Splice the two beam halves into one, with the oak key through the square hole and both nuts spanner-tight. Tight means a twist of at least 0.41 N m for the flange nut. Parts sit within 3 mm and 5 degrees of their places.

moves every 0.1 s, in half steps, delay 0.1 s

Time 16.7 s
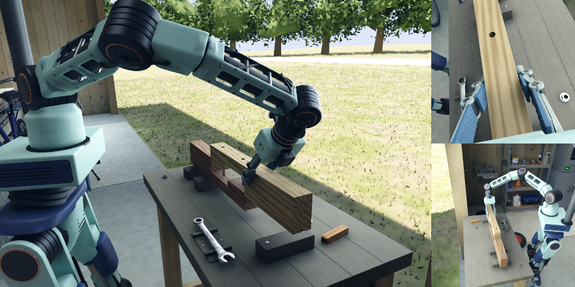C517 R522588452473576559591501540049e463497394

R500520500
R500522500
R501524498
R499522497
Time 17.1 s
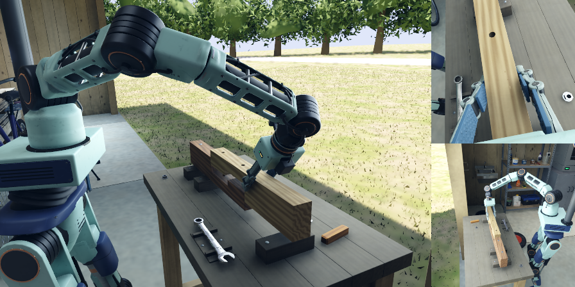C517 R522593452473576559592501540049e464500394

R498520499
R500516500
R500510500e503504503
R500506500e504500506
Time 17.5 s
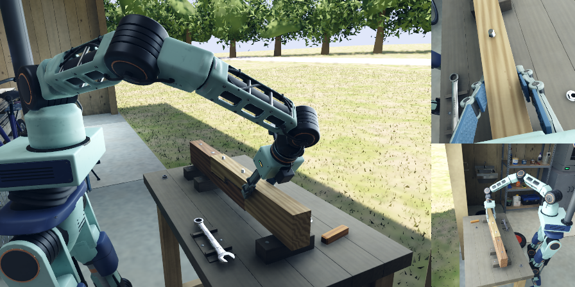C517 R522598452473576559592501540049e465504394

hold
hold
R500502500500500500531
hold
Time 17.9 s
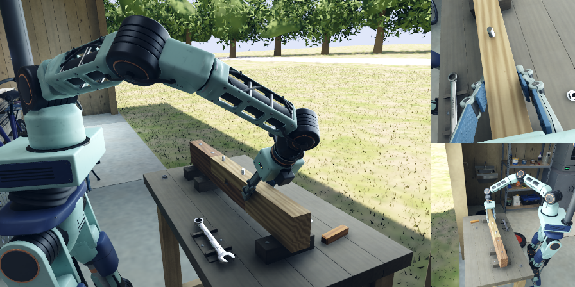C517 R522599452473576559592501540049e465504394

hold
hold
hold
hold
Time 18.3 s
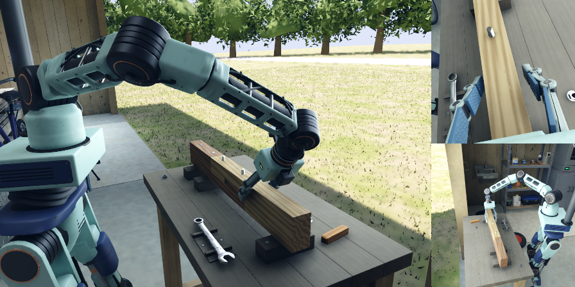C517 R522599452473576560592501540080e466504394

hold
hold
R503482491
R507458479
R515434469499498497500
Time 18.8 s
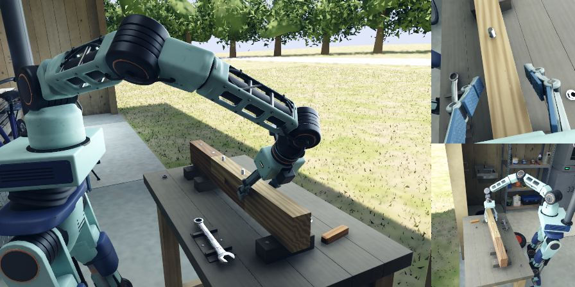C517 R523597451473576559592501540080e465503394

R521424465499494491468
R529430466494480475500
R537444468489466458500
R550466471486458450500
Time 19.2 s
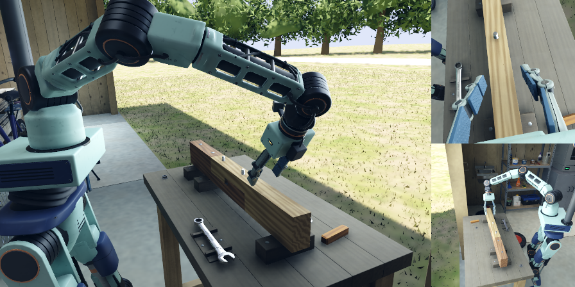C517 R528582443478581554586490550062e462495394

R560486468484454448500
R567504466482452449500
R569514465481450451500
R568526464480448455500
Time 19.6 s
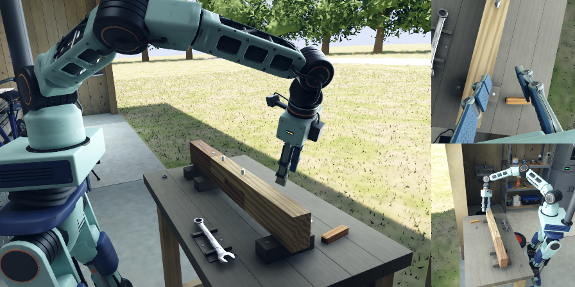C517 R541579436496592539554470578048e461490395

R564536467479446459500
R559548470477444462500
R552558474476442466500e516526508
R537568479476440471500
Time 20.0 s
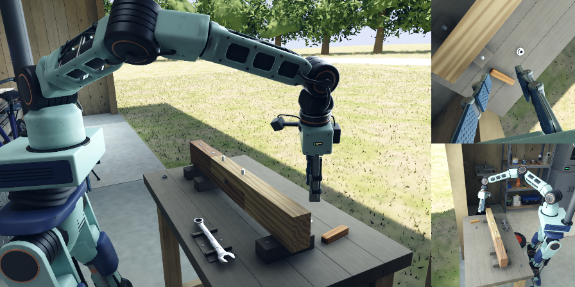C517 R555588429510596525509474596048e464495396

R525574488477440475500
R511570493479446480500
R503558499482454485500
R497542501487464489500
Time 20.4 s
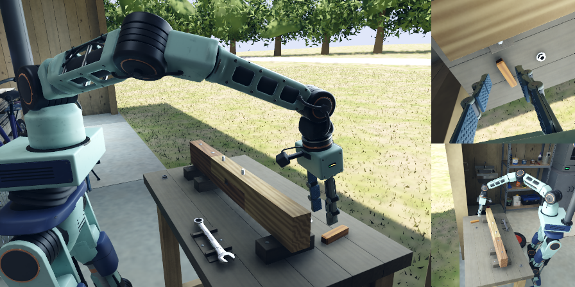C517 R560603426518597516464491593048e467502397

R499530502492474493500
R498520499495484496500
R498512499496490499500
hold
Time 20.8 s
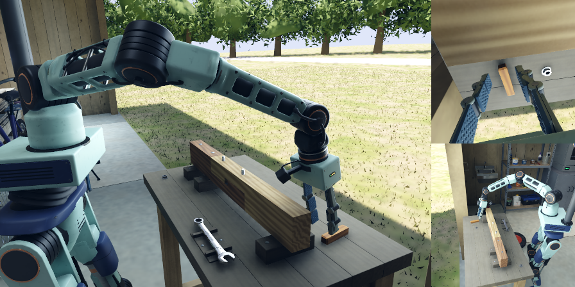C517 R559609427520597514447499585048e468505396

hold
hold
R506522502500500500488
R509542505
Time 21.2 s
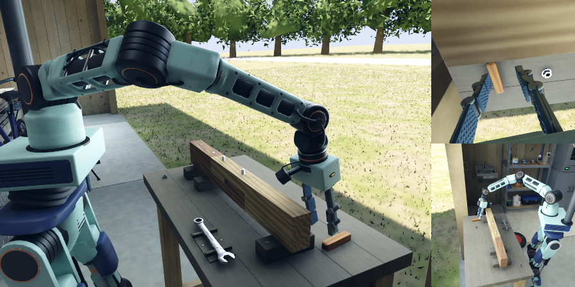C517 R559609426520597513446499584048e468506397

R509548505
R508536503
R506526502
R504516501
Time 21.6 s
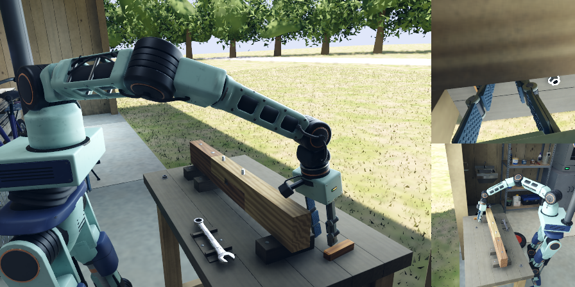C517 R561619427520597513446499584036e470512399

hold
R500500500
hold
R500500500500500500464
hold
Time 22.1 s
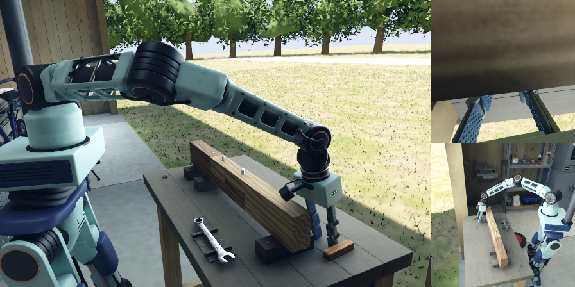C517 R561620428520597513446499584036e471514399

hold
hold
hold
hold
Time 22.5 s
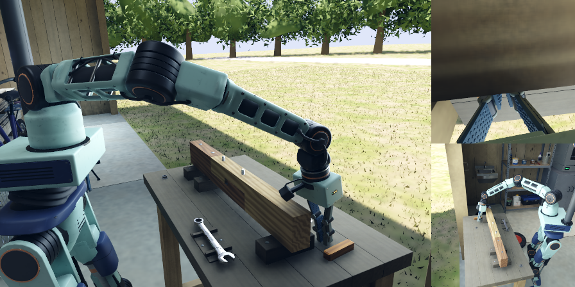C517 R561620428520597513446499584000e471514399

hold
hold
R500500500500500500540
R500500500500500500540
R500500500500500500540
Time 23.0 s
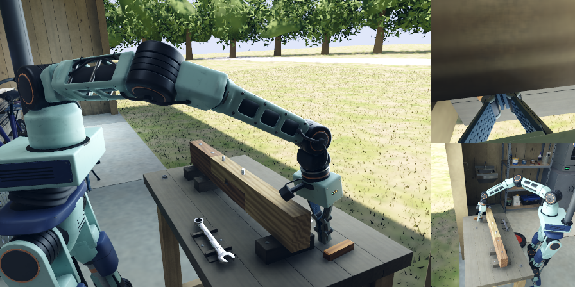C517 R561620428520597513446499584000e471514399

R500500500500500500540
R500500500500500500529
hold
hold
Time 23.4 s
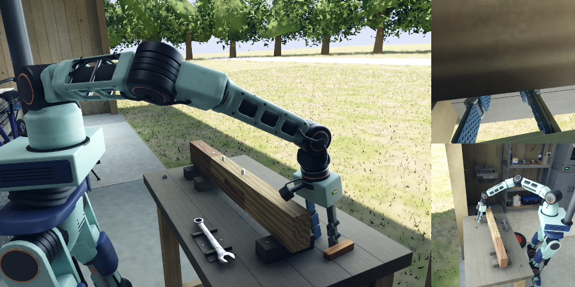C517 R561620428520597513446499584047e471514399

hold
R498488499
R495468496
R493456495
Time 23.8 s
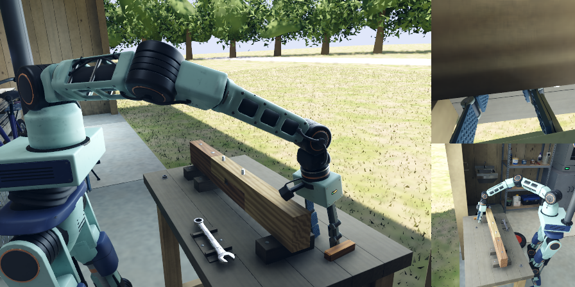C517 R561619428520597513446499584048e471513399

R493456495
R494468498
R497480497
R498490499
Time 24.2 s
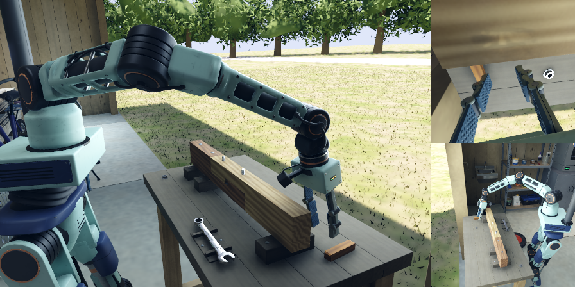C517 R560610427520597513446500584048e468507397

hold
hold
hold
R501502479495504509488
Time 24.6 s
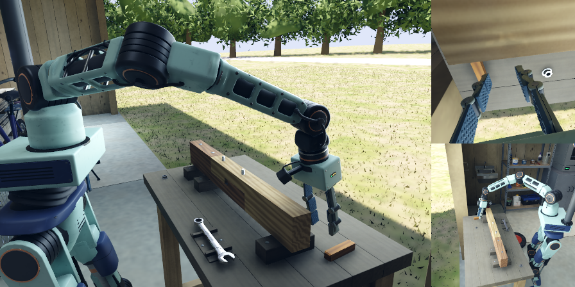C517 R560609426520597513446499584048e468506397

R498504457490506518500
R498508446486506523500
R496512444485506524500
R498524457487506519500
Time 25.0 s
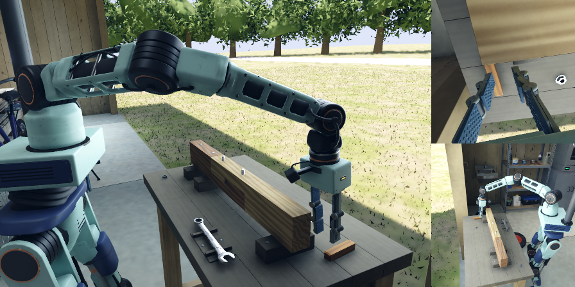C517 R559610417507600505450499586036e472509401

R499540474492504512500
R498542487494502504500e515524524
R500534494e509510516
R503522499e504502512
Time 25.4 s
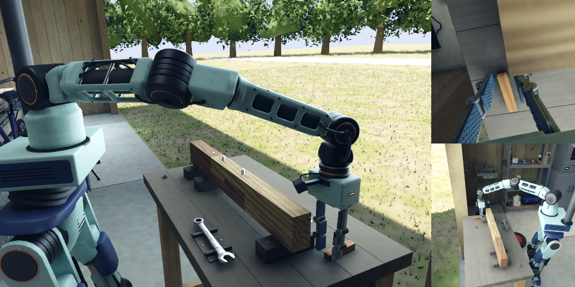C517 R559618412499600500452500588036e477518409

R500514500e507502509
R500506500
hold
hold
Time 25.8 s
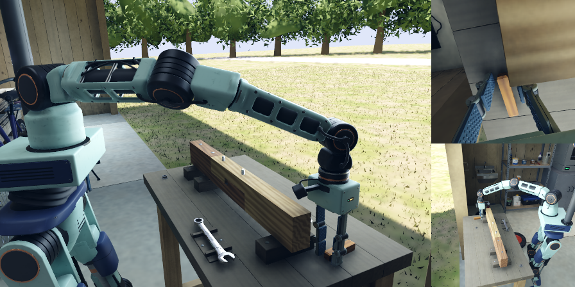C517 R559620412500600500452500588036e478518411

R502500501500500500464
hold
R500500500
hold
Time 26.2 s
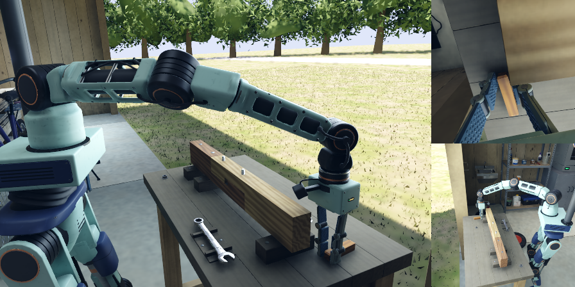C517 R559620412500600500452500588019e478518411

hold
hold
hold
hold
R499476502
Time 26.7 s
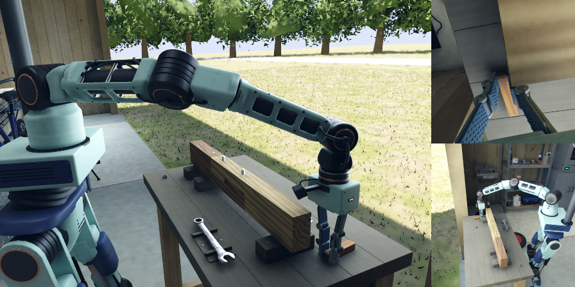C517 R559620412500600500452500588018e478518411

R499448502
R497420501500502500500
R494404504
R486394510e481436483
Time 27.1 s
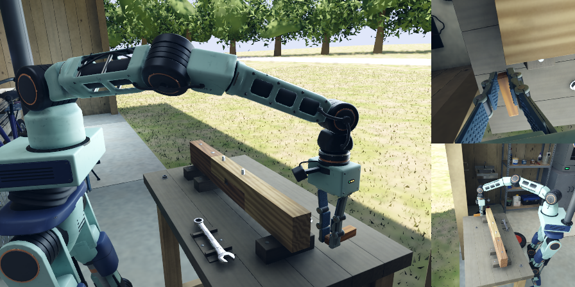C517 R559608412500600499453501588018e476511409

R480394516501502503500
R469402523
R458406534502502501500
R445416542
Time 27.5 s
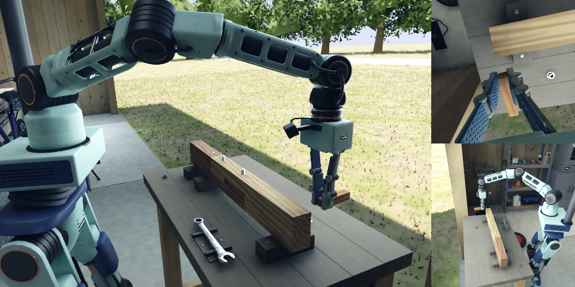C517 R553585416500600499454500589018e470495405

R439426546499502502500
R432436555
R426444559501502503500
R421456561
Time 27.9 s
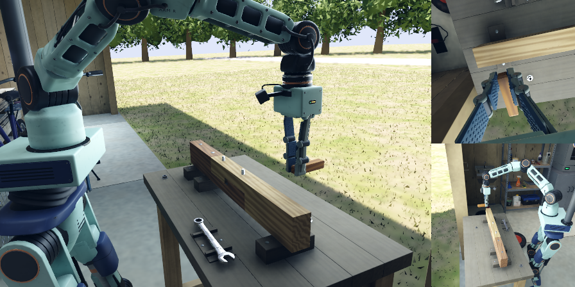C517 R540569427500600499455501589018e460477404

R419466563501502503500
R417474566e452438517
R415482568502502501500e454442522
R415492568
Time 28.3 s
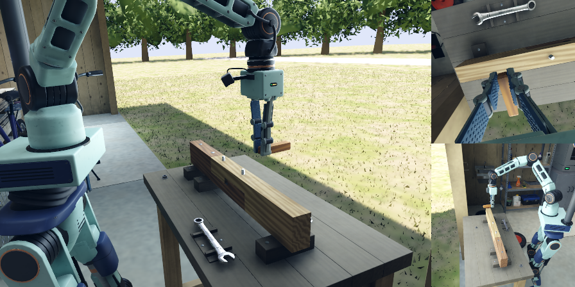C517 R522562441500600498456502590018e449463406

R415500568501502503500
R415508568501504503500
R415518568
R418530565
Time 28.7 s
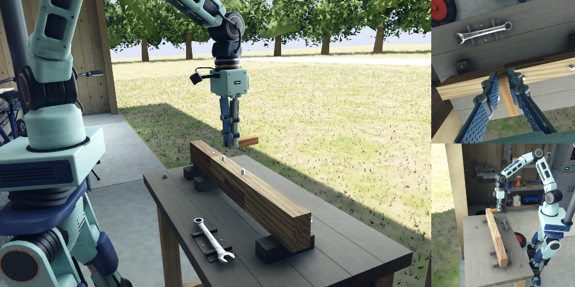C517 R503563456500600498458502591018e440453411

R421540561
R430554556502502501500
R436568550
R450580540502502501500e541514534
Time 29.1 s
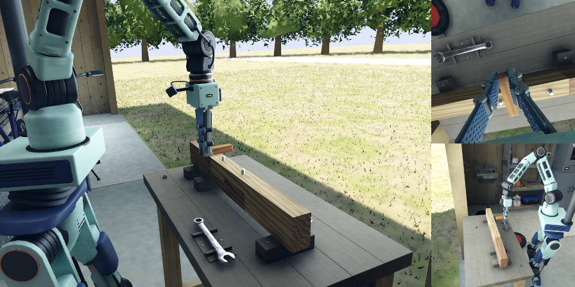C517 R487573468501600498459502591018e438448418

R462590529501502503500e558532522
R480588516e568552499
R494580504502502501500e565562483
R500564500e552558478
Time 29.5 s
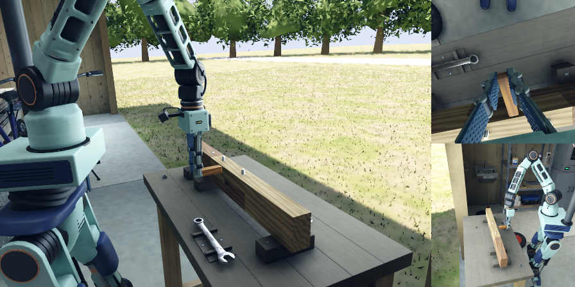C517 R480592474499600499460501592018e451455422

R501544498e537546479
R501528498e523532483
R502516501e513522488
R500506500e506512494
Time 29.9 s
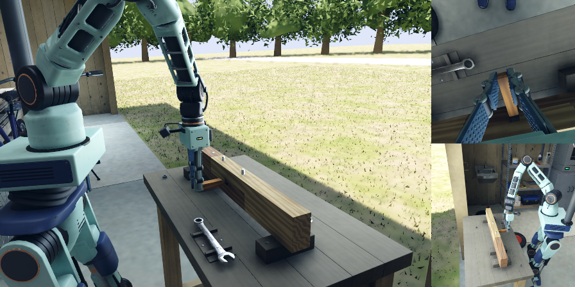C517 R480601473499600500460500592018e460466418

Re501502498
hold
R500500500
R502500501
R508498503e503508492
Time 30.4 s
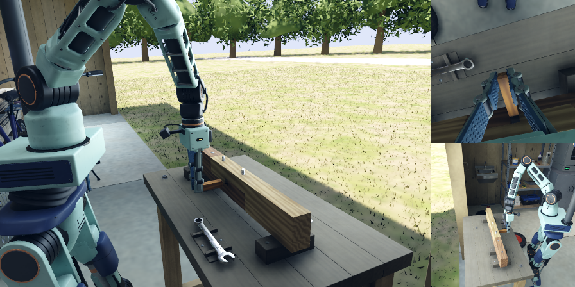C517 R480602474499600500460500592018e460468417

R511498504e505514487
R511500504501502498500e505516485
R509500503e505516485
R511500504e505512491
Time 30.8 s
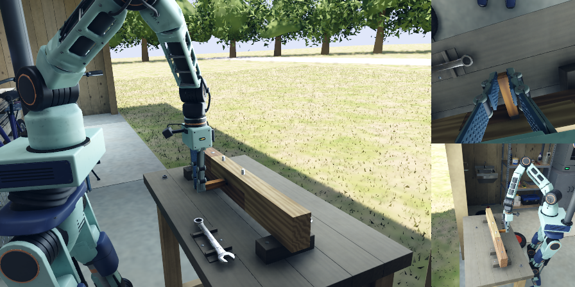C517 R482602474500600500461500592018e461470415

R513500505e506508500
R514500507e507504505
R516500508
R520500509
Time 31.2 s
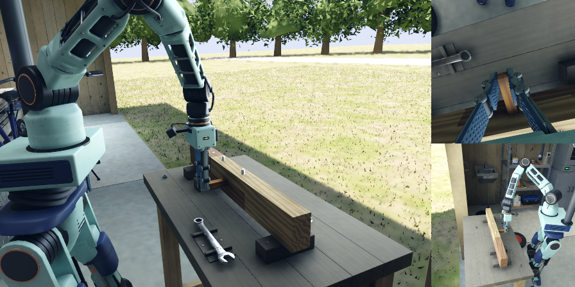C517 R485602475500600500461500592018e463472414

R526500511
R530500512
R533500514
R533500516
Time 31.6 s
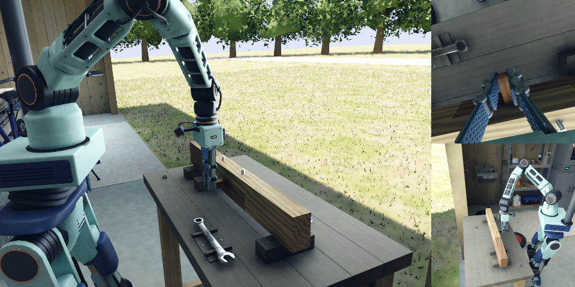C517 R491602478500600500461500592018e465475415

R531500513
R528500512
R520500509
R516500508
